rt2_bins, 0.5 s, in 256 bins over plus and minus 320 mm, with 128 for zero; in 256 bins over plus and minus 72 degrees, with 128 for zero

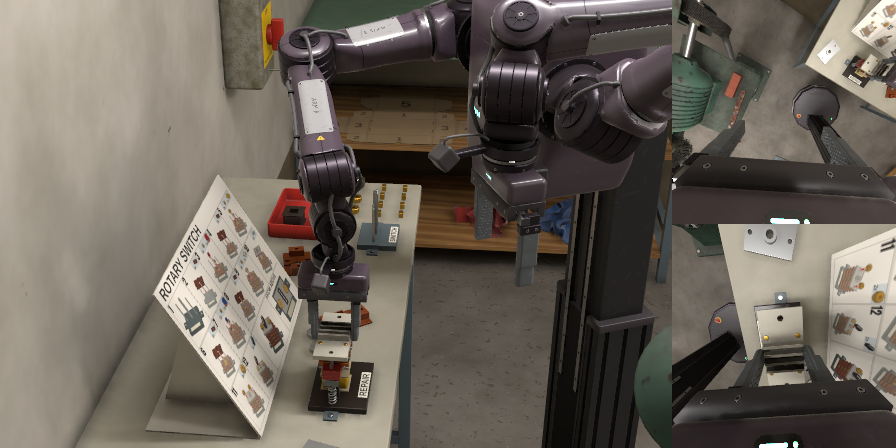R 406 29 120, 0 0 -100, 92 -40 0, 55. L 286 388 446, 0 0 -100, 0 -100 0, 110. Base. Camera 767 1374 1068, -23 -85 -47, -96 27 -2

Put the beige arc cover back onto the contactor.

0 128 128 128 128 128 128 142 128 128 128 128 128 128 0 128 128 128
